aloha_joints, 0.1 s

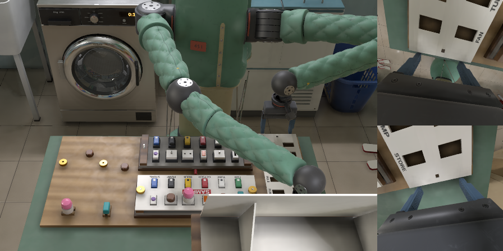R joints 94 -14 -93 37 -82 92 -133, 930 293 34, -5 0 -100, -7 100 0, 90. L joints 125 63 -123 140 95 -77 76, 521 265 34, 6 1 -100, 7 -100 0, 90. Torso joints 516. Base. Camera 1801 -2 1232, -73 -3 -68, -6 100 2
[2.183, 1.098, -2.146, 2.435, 1.666, -1.349, 1.323, 0.82, 1.645, -0.244, -1.626, 0.645, -1.438, 1.604, -2.321, 0.82, 0.516, 0.000, 0.000, 0.000]

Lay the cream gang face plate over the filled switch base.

[2.187, 1.090, -2.167, 2.428, 1.656, -1.333, 1.319, 0.82, 1.641, -0.230, -1.627, 0.679, -1.439, 1.597, -2.302, 0.82, 0.516, 0.000, 0.000, 0.000]
